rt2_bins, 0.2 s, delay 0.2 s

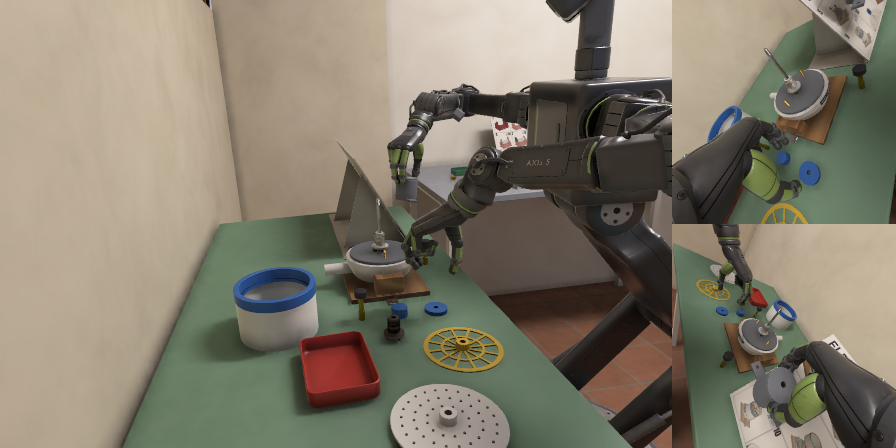R 399 -140 191, 11 13 -98, 62 76 17, 49, tips 15 15 124, 23 78 126, 7 79 126, -10 42 56, -22 42 51. L 387 218 99, 1 -1 -100, -87 49 -1, 56, tips 15 -11 124, 23 -82 126, 6 -82 125, -10 -40 66, -22 -39 60. Base. Camera 519 1033 457, 6 -95 -31, -100 -4 -7

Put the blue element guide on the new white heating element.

0 128 128 128 128 128 128 165 128 128 128 128 128 128 128 128 128 128 128 128 128 128 128 128 128 124 128 128 131 107 128 128 128 128 128 128 128 128 128 128 128 128 128 128 128 128 128 128
